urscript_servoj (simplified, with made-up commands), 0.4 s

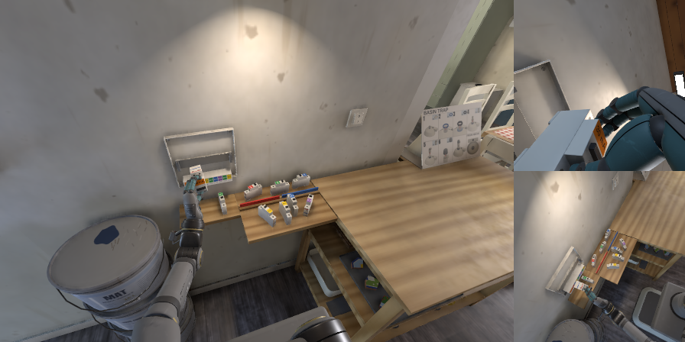R joints -92 74 -66 111 87 -60 -15, 550 167 1073, 91 -42 -7, 13 10 99, 40, tips 13 12 105, 18 64 105, 3 65 105. Torso joints 542. Base. Head -17 38. Camera 22 135 1526, 75 -23 -62, -29 -96 0
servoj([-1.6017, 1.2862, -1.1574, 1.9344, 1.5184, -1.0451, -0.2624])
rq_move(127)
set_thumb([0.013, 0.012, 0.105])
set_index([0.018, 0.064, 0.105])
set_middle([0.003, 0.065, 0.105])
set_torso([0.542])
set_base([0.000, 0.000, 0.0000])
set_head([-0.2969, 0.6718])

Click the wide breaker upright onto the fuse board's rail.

servoj([-1.4866, 1.3859, -1.0806, 1.6259, 1.7331, -1.2517, -0.3732])
rq_move(175)
set_thumb([0.014, 0.027, 0.102])
set_index([0.018, 0.056, 0.104])
set_middle([0.003, 0.060, 0.104])
set_base([0.000, 0.000, 0.0002])
set_head([-0.2942, 0.6712])
